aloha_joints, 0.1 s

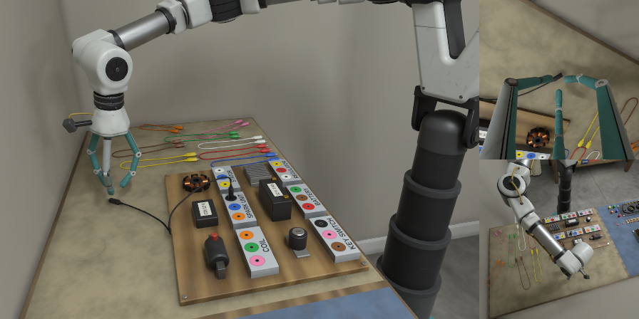R joints 80 48 -97 61 -97 71 -50, 647 -402 40, 8 -12 -99, -43 -90 8, 28, tips 0 -22 199, 15 9 199, -19 11 200. Torso joints 465. Base. Camera 785 384 474, -48 -76 -44, -85 53 0
[1.400, 0.841, -1.701, 1.057, -1.697, 1.234, -0.865, 0.16, 0.000, -0.022, 0.199, 0.015, 0.009, 0.199, -0.019, 0.011, 0.200, 0.465, 0.000, 0.000, 0.000]

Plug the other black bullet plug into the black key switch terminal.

[1.386, 0.836, -1.701, 1.046, -1.696, 1.217, -0.894, 0.16, 0.000, -0.022, 0.199, 0.016, 0.009, 0.199, -0.020, 0.010, 0.199, 0.465, 0.000, 0.000, 0.000]
